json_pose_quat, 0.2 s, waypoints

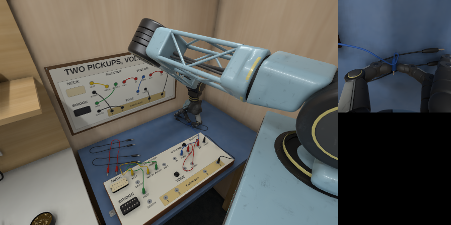R 539 -477 3, 1 1 -100, 94 -34 0, 12, tips 0 -19 157, 30 120 161, 0 16 160, -30 124 157. Base. Camera 182 341 724, 44 -68 -59, -84 -55 2
{"arm": {"position": [0.539, -0.477, 0.003], "rotation": [0.000, -0.818, -0.576, -0.004], "gripper": 0.012, "thumb": [0.000, -0.019, 0.157], "index": [0.030, 0.120, 0.161], "middle": [0.000, 0.016, 0.160], "ring": [-0.030, 0.124, 0.157]}, "base": [0.000, 0.000, 0.000]}

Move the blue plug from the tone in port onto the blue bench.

{"arm": {"position": [0.539, -0.476, 0.001], "rotation": [0.002, -0.818, -0.576, -0.004], "gripper": 0.004, "thumb": [0.000, -0.016, 0.158], "index": [0.030, 0.124, 0.156], "middle": [0.000, 0.011, 0.161], "ring": [-0.030, 0.125, 0.157]}}
